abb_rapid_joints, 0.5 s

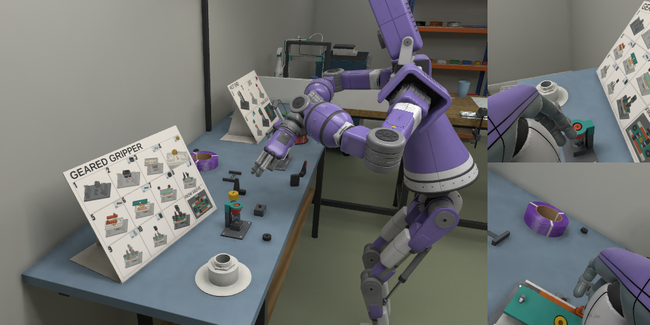R joints 102 30 -95 114 -142 78 -86, 499 -1 75, 6 12 -99, 100 0 6, 29, tips 16 16 107, 16 78 107, 6 44 69, -10 41 62. L joints 55 77 -30 123 38 -102 132, 461 440 166, 49 0 -87, 3 -100 1, 42, tips 15 -18 124, 24 -75 125, 6 -76 125, -10 -40 66. Torso joints 472. Base. Camera 162 1513 657, 28 -87 -39, -95 -31 0
T_ROB_R: MoveAbsJ [101.7,29.7,-94.9,114.3,-142.2,77.6,-85.8], vmax, fine, tool0;
T_ROB_R: g_MoveTo 29.4;
T_ROB_R: Set_thumb [15.8,16.3,106.9];
T_ROB_R: Set_index [16.0,77.8,107.2];
T_ROB_R: Set_middle [6.5,43.7,69.3];
T_ROB_R: Set_ring [-9.8,40.8,62.4];
T_ROB_L: MoveAbsJ [55.2,77.2,-30.4,123.2,37.6,-102.3,131.8], vmax, fine, tool0;
T_ROB_L: g_MoveTo 41.9;
T_ROB_L: Set_thumb [14.8,-18.4,124.3];
T_ROB_L: Set_index [23.5,-74.9,125.5];
T_ROB_L: Set_middle [6.4,-75.7,125.1];
T_ROB_L: Set_ring [-10.1,-40.2,65.8];
Set_torso [472.1];
Set_base [0.0,0.0,0.0];

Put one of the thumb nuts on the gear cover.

T_ROB_R: MoveAbsJ [103.7,42.2,-89.2,123.2,-138.2,81.4,-78.5], vmax, fine, tool0;
T_ROB_R: g_MoveTo 29.7;
T_ROB_R: Set_thumb [15.6,15.9,106.6];
T_ROB_R: Set_index [15.7,78.3,107.0];
T_ROB_R: Set_middle [6.5,43.9,74.2];
T_ROB_R: Set_ring [-9.8,40.0,65.1];
T_ROB_L: MoveAbsJ [57.5,71.5,-33.5,107.1,39.2,-113.9,130.7], vmax, fine, tool0;
T_ROB_L: g_MoveTo 35.4;
T_ROB_L: Set_thumb [15.0,-20.3,124.3];
T_ROB_L: Set_index [23.5,-72.3,125.4];
T_ROB_L: Set_middle [6.4,-72.2,125.1];
T_ROB_L: Set_ring [-10.1,-40.2,66.8];
Set_base [0.1,0.0,0.0];
